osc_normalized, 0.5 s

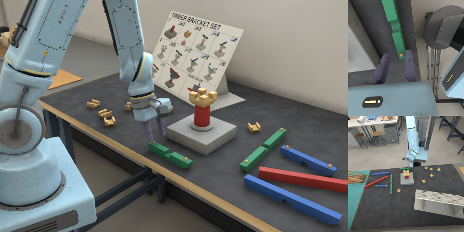R 382 -1 874, 8 -24 -97, -96 -29 -1, 35. Base. Camera 14 -752 1352, 45 77 -45, 86 -50 0

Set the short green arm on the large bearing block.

[0.005, -0.026, -0.039, 0.000, -0.001, -0.015, 0.02, 0.000, 0.000, 0.000]
